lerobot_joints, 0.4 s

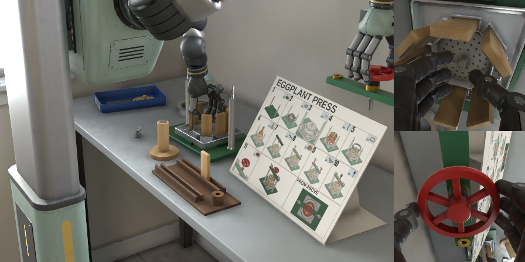R joints 129 38 -134 89 -73 30 -46, 583 -322 363, 0 0 -100, -100 0 0, 93, tips 0 -57 145, 23 48 145, 0 54 146, -23 50 147. L joints 79 47 -108 112 -62 -28 154, 485 224 89, 23 1 -97, -97 -6 -23, 20, tips 0 21 145, 23 -16 147, 0 -17 147, -23 -16 146. Torso joints 842. Base. Camera -488 -1219 780, 50 77 -39, 84 -54 0
{"right_j1.pos": 128.8, "right_j2.pos": 37.9, "right_j3.pos": -133.6, "right_j4.pos": 88.7, "right_j5.pos": -73.1, "right_j6.pos": 30.1, "right_j7.pos": -46.1, "right_grip.pos": 74, "right_thumb_x.pos": 0.0, "right_thumb_y.pos": -56.5, "right_thumb_z.pos": 145.0, "right_index_x.pos": 23.0, "right_index_y.pos": 48.5, "right_index_z.pos": 145.5, "right_middle_x.pos": 0.0, "right_middle_y.pos": 54.4, "right_middle_z.pos": 146.4, "right_ring_x.pos": -23.0, "right_ring_y.pos": 49.8, "right_ring_z.pos": 146.8, "left_j1.pos": 79.4, "left_j2.pos": 47.3, "left_j3.pos": -107.9, "left_j4.pos": 112.2, "left_j5.pos": -62.4, "left_j6.pos": -28.5, "left_j7.pos": 154.1, "left_grip.pos": 16, "left_thumb_x.pos": 0.0, "left_thumb_y.pos": 20.5, "left_thumb_z.pos": 145.5, "left_index_x.pos": 23.0, "left_index_y.pos": -15.9, "left_index_z.pos": 146.7, "left_middle_x.pos": 0.0, "left_middle_y.pos": -17.4, "left_middle_z.pos": 146.6, "left_ring_x.pos": -23.0, "left_ring_y.pos": -15.9, "left_ring_z.pos": 146.3, "t1.pos": 841.7, "forward.pos": 0.0, "left.pos": 0.0, "turn_left.pos": 0.0}

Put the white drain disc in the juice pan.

{"right_j1.pos": 129.3, "right_j2.pos": 37.9, "right_j3.pos": -133.5, "right_j4.pos": 88.8, "right_j5.pos": -73.4, "right_j6.pos": 30.4, "right_j7.pos": -46.2, "right_grip.pos": 62, "right_thumb_x.pos": 0.0, "right_thumb_y.pos": -17.6, "right_thumb_z.pos": 141.0, "right_index_x.pos": 23.0, "right_index_y.pos": 30.4, "right_index_z.pos": 143.4, "right_middle_x.pos": 0.0, "right_middle_y.pos": 32.4, "right_middle_z.pos": 146.3, "right_ring_x.pos": -23.0, "right_ring_y.pos": 30.1, "right_ring_z.pos": 145.9, "left_j1.pos": 87.9, "left_j2.pos": 50.8, "left_j3.pos": -105.5, "left_j4.pos": 122.1, "left_j5.pos": -69.6, "left_j6.pos": -21.8, "left_j7.pos": 150.4, "left_grip.pos": 19, "left_thumb_x.pos": 0.0, "left_thumb_y.pos": 21.5, "left_thumb_z.pos": 144.4, "left_index_x.pos": 23.0, "left_index_y.pos": -19.9, "left_index_z.pos": 146.7, "left_middle_x.pos": 0.0, "left_middle_y.pos": -20.4, "left_middle_z.pos": 146.7, "left_ring_x.pos": -23.0, "left_ring_y.pos": -19.9, "left_ring_z.pos": 146.3, "t1.pos": 841.5, "forward.pos": 0.0, "left.pos": 0.0, "turn_left.pos": 0.0}
